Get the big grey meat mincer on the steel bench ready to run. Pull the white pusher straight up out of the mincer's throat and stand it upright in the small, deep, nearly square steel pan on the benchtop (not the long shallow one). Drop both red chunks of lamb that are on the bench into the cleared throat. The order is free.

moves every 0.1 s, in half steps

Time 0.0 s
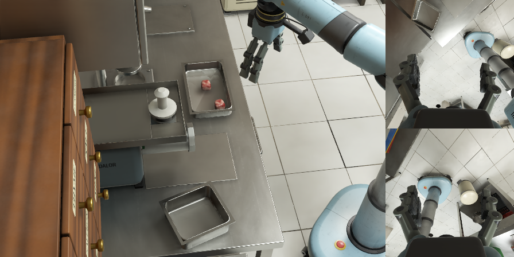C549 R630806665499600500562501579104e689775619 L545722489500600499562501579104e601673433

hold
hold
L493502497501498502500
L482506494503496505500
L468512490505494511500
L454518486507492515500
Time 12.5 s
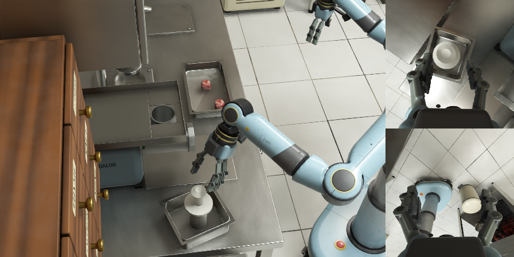C549 R630849665500600500562501579104e689818619 L511813472461586468436500577064e593777439

L535500613501544502500
L529526626499552503500
L527530630499552506500
L522532630497548507500
L519534629497544507500
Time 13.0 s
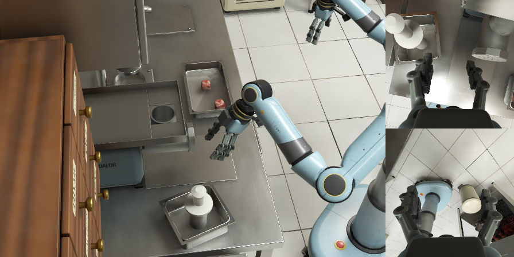C549 R630849665500600500562501579104e689818619 L518817503448584486473500596064e596798455

L515536630499538506500
L512534629499534506500
L508534627498530504500
L507534628498528504500
L504536627498526504500
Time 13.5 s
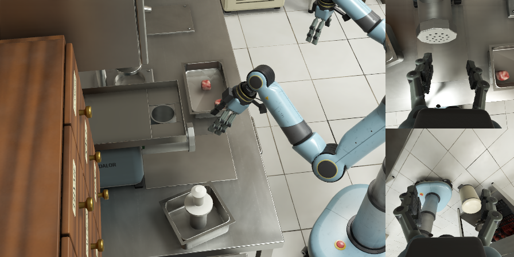C549 R630849665500600500562501579104e689818619 L521827536443582500503502600064e604818489

L504538627499522503500
L503538626498520501500
L503538626498520501500
L504540624497520502500
L506542623497520502500
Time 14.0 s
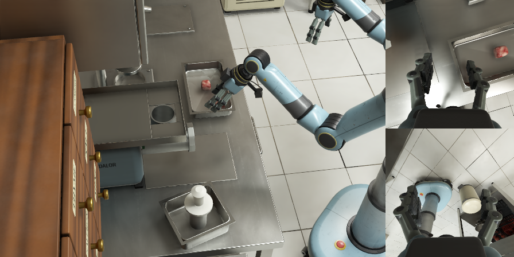C549 R630849665500600500562501579104e689818619 L521837569444582509522505597064e612819519

L505542622496518500500
L504542620496516500500
L504542613496514500500
L506540600497512499500
L505532577496510498500
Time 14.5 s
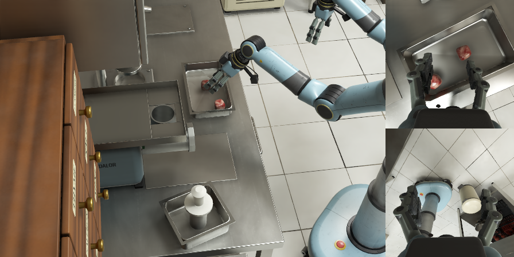C549 R630849665499600500562501579104e689818619 L522848599445583512535510593064e613809539

L503524554
L500512526500502500500
L499506506
hold
hold
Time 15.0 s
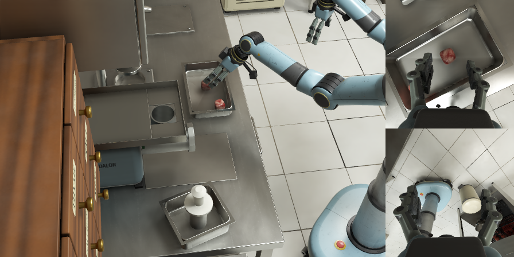C549 R630849665499600500562501579104e689818619 L522851606446583513538511592064e611804544

hold
hold
hold
L499500498
hold
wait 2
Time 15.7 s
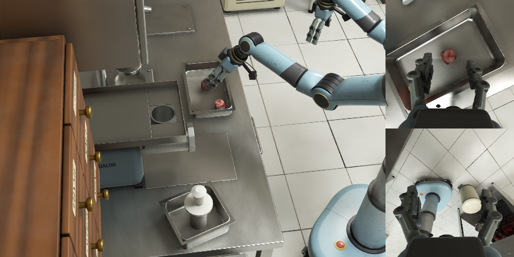C549 R630849665499600499562501579104e689818619 L522851606446583513538510592064e611804544

L487522501500500500490
L473544505
L468550506
L475538506
L488520503
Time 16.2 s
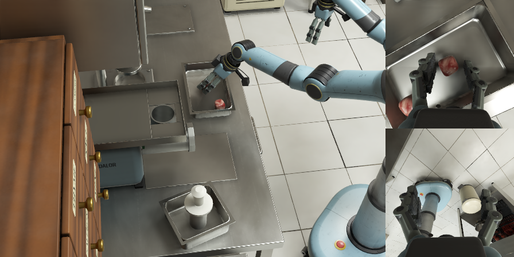C549 R629849665499600500562501579104e689818619 L516861607446583513538511592054e604796546

L496506500
hold
hold
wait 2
L503498501
hold
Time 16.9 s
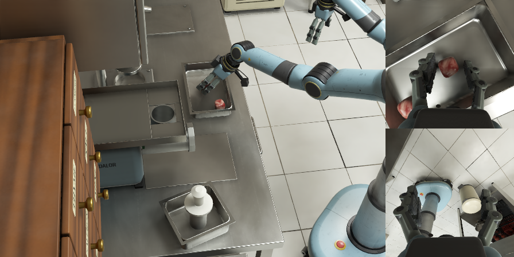C549 R630849665499600499562501579104e689818619 L516861608446583513538510592054e603795546

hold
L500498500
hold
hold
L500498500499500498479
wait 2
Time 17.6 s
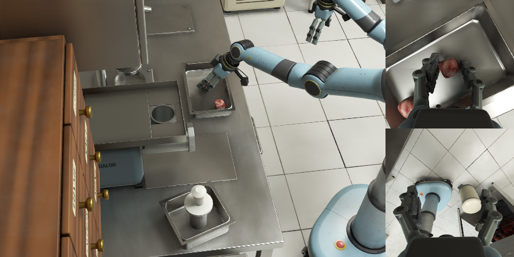C549 R630849665499600500562501579104e689818619 L516860608446583513538510592037e602794547

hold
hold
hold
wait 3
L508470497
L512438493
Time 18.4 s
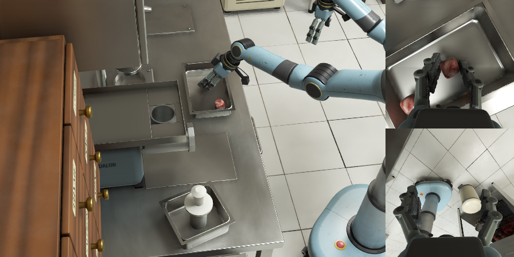C549 R629849665500600499562501579104e689818619 L517857607447584513538510592036e603796546

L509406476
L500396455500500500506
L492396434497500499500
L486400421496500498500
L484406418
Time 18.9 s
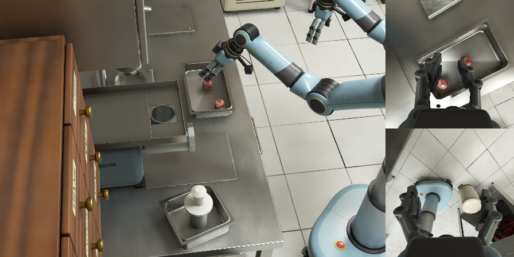C549 R630849665500600499562501579104e689818619 L516832593447584512539511592032e606805539

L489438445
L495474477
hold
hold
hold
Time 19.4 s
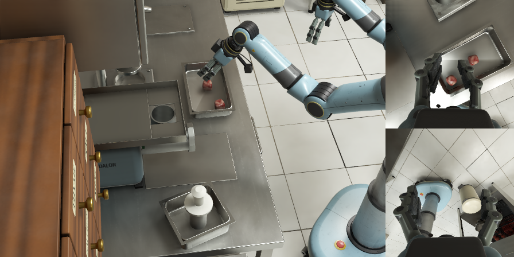C549 R630849665499600499562501579104e689818619 L515826589447584512539511592032e604805536

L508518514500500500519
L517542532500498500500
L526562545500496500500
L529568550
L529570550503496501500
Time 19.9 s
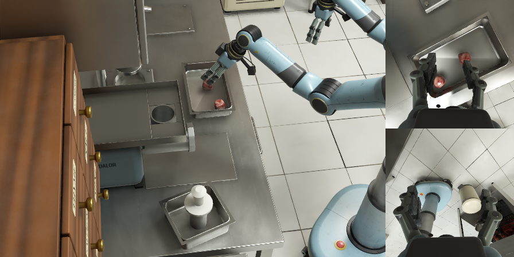C549 R630849665499600500562501579104e689818619 L520840598447584511537511592051e609806540

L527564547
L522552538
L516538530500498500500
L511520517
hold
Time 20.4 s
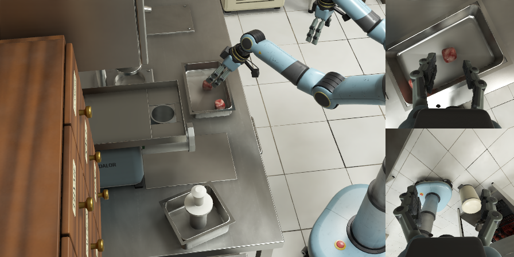C549 R630849665499600500562501579104e689818619 L524850606447584510535511593051e612804545

hold
hold
hold
hold
L483522503502500499500
L469546510
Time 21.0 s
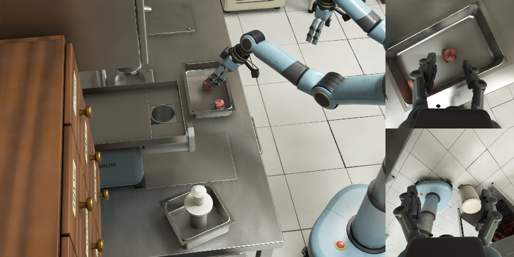C549 R630849665499600500562501579104e689818619 L523852606447584510535510593051e611803545

L464554511
L472544508501502502500
L485522502
hold
L500498500
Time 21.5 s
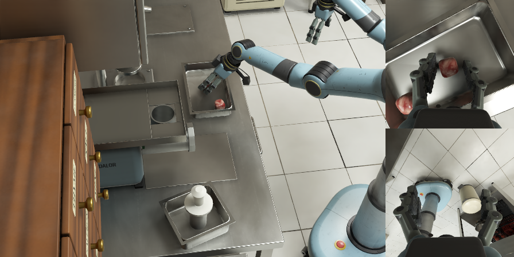C549 R630849665499600500562501579104e689818619 L517861608447584511535510593051e603794547

hold
hold
hold
L500498500500500500480
hold
hold
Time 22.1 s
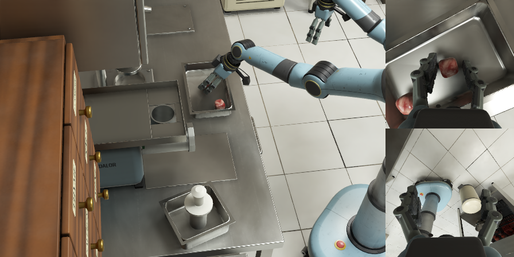C549 R630849665499600499562501579104e689818619 L517861608447584511535510593044e603794547

L502500499
hold
hold
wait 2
L506468499
L510436494
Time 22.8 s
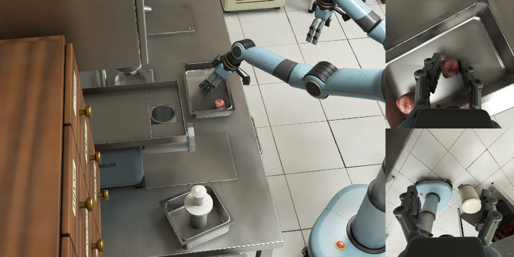C549 R629849665500600499562501579104e689818619 L517859607447584511535510593034e604796547

L507406477
L500398455
L489396434498500501500
L484400421497500502500
L482402415
